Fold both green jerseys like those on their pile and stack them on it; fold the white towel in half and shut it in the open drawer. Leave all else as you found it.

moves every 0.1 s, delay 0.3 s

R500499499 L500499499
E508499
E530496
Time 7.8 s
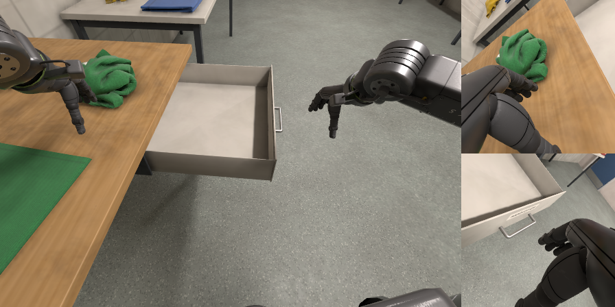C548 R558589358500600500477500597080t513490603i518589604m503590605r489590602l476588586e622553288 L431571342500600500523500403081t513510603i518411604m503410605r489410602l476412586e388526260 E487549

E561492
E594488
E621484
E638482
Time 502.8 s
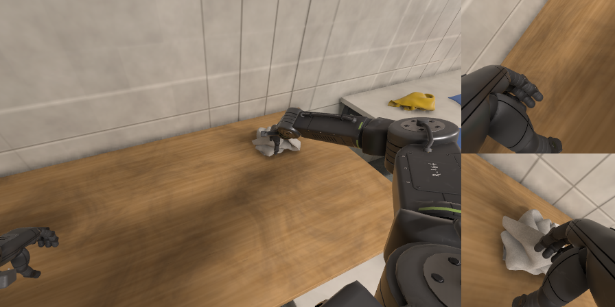C542 R542633413500600505497495600059t512503605i518575605m503576605r489576603l477575592e586565329 L405620303500600500508500400049t512492605i518430605m503430605r490430602l477427592e380561210 E470542

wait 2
R497497500501498500500
R494494502503496500500t500501500r500499500l500502499
R490491506504493500500i500499500m500499500
R486490509506492500500i499500500m501500500r500498500l500501500
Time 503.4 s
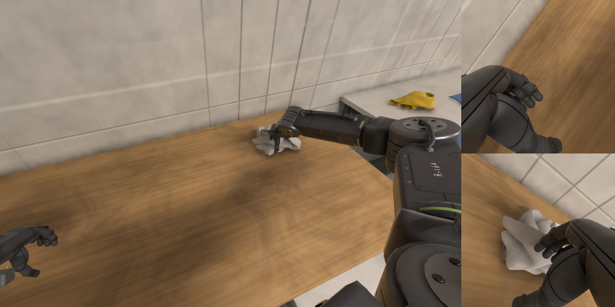C542 R542632413499600505497495600059t512503605i518575605m503576605r489576603l477575592e587565329 L405620303500600500508500400049t512492605i518430605m503430605r490430602l477427592e380562210 E470542

R484490512507490501500t501505500i500497500m500498500
R482492513508490501500t500502500i500498500
R482494515508490501500t500506500i500497500m500498500l499501500
R482496515508491501500t500499500i500499500m500498500r500499500l499500500
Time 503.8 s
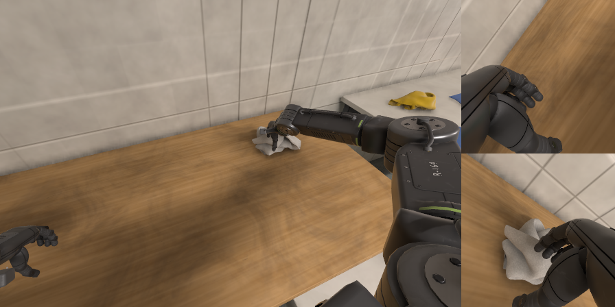C542 R538630415499599510489490599058t512504604i518575605m503575605r489575603l478574592e585565330 L404620303500600500508500400049t512492605i518430605m503430605r490430602l477427592e380562211 E470542

R484499516508492502500t500499500
R484502516508492502500t500498500r500498500l500499500
R486505516508493502500
R488507515507495502500t500501500
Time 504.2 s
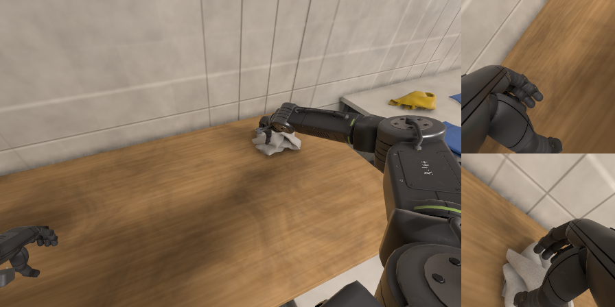C542 R533628420496598518479482596052t513508605i518572605m503573605r489574603l477575592e582566332 L405620303500600500508500400049t512492605i518430605m503430605r490430602l477427592e380562210 E470542

R491507513505496502500i500499500m500499500
R494507509504498501500
R496504505
hold
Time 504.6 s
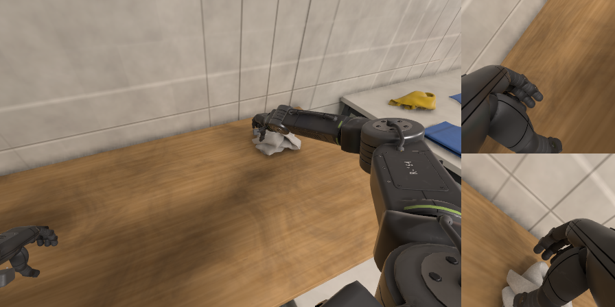C542 R527630427492596527471472591053t512507605i518572605m503572605r489572603l477574592e575570334 L405620303500600500508500400049t512492605i518430605m503430605r490430602l477427592e380562210 E470542

hold
hold
R502499500499500500500
R504499502498501499500
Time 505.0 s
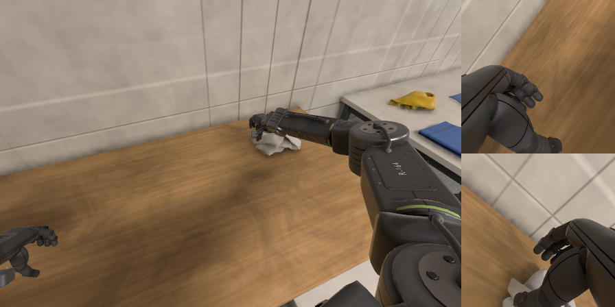C542 R525631429490595529469470590052t513507605i518571605m503572605r489572603l477574592e573571335 L405620303500600500508500400049t512492605i518430605m503430605r490430602l477427592e380562210 E470542

R506500504496501499500
R508499505494502498500
R509499506493503498500e483494507
R509498507493503498500e482496505
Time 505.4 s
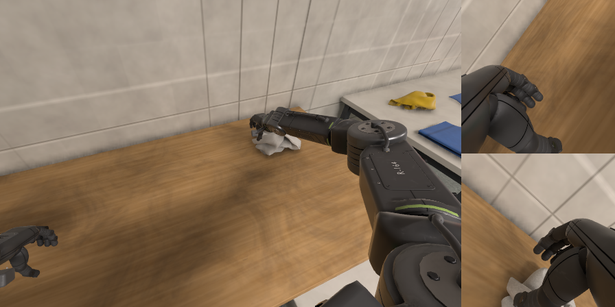C542 R527632430491596527470472591052t513507605i518571605m503572605r489572603l477574592e571570335 L405620303500600500508500400049t512492605i518430605m503430605r490430602l477427592e380562210 E470542

R507499506494502498500e482499504
R506499504496502499500
hold
hold
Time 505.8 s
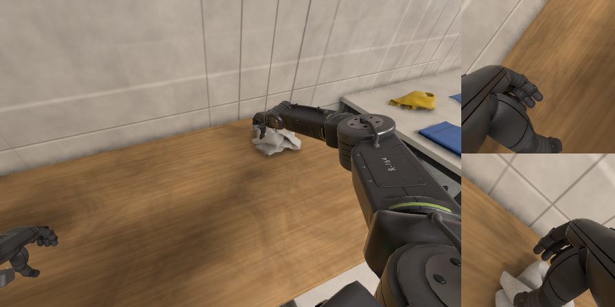C542 R530632433494598519472480594051t513507605i518571605m503572605r489572603l477574592e566569337 L405620303500600500508500400049t512492605i518430605m503430605r490430602l477427592e380562210 E470542

hold
hold
hold
L500500499
R500504498e497506501 L500505499e500505502
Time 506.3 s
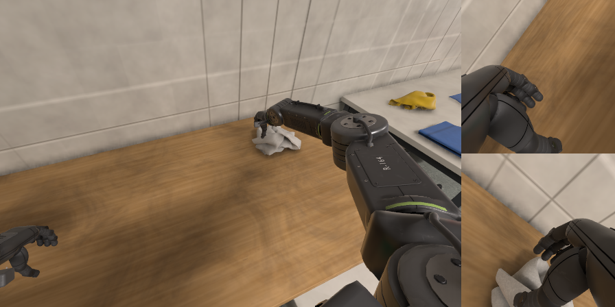C542 R531632434495598517473482595051t513507605i518571605m503572605r489572603l477574592e565569338 L405620303500600500508500400049t512492605i518430605m503430605r490430602l477427592e380561210 E470542

R500512498e497514500 L500513499e500513501
R500521498e496522500 L500522499e500520502
R500526499e495526500 L500526499e500524502
R500527499e496528501 L500527499e500525502
R500524498e498527501 L500525499e500526501
R500518498e500523500 L501519498e500523501
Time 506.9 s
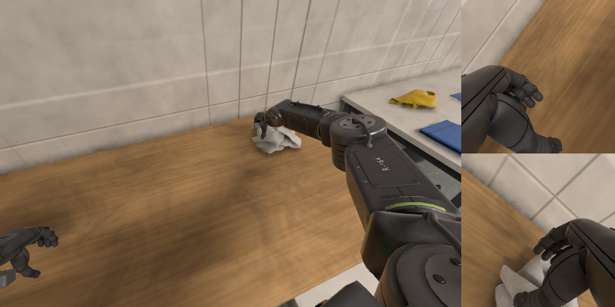C542 R531633434495598517473482595051t513507605i518571605m503572605r489572603l477574592e564570338 L404621303500600500508500400049t512492605i518430605m503430605r490430602l477427592e380562211 E470542

Re500514501 Le499515502
hold
L500500499
hold
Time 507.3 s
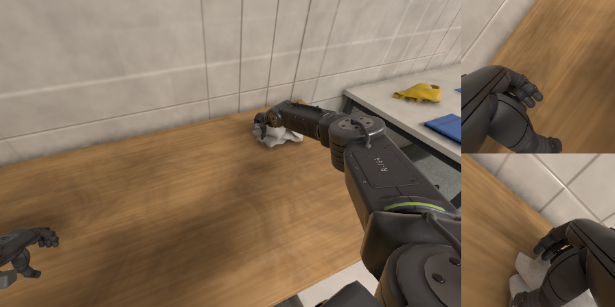C542 R531633434495598517473482595051t513507605i518571605m503572605r489572603l477574592e564570338 L405621303500600500508500400049t512492605i518430605m503430605r490430602l477427592e380562210 E470542

hold
Rt500502500i500498500m500497500r500497500l500497500
Rt500508500i500496500m500498500
Rt500502500i500498500m500498500r500498500
Rt501509500i500495500m500497500
Rt500501500i500498500m500497500r500497500l500498500
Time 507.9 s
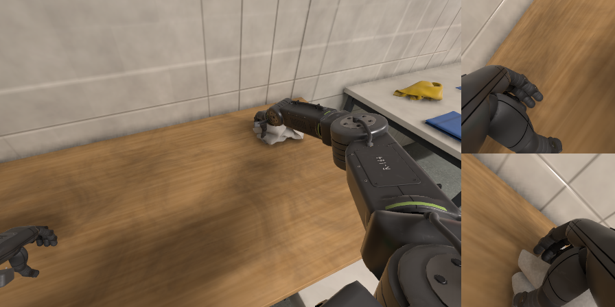C542 R531632434495598517473482595051t513507605i518571605m503571605r489572603l477573592e565569338 L405620303500600500508500400049t512492605i518430605m503430605r490430602l477427592e380561210 E470542

Rt500504500i500498500m500499500
Rt500510498i500494499m500496499r500495500l500495500
Rt500501500i500499500m500499500
Rt500509498i500494499m500496499
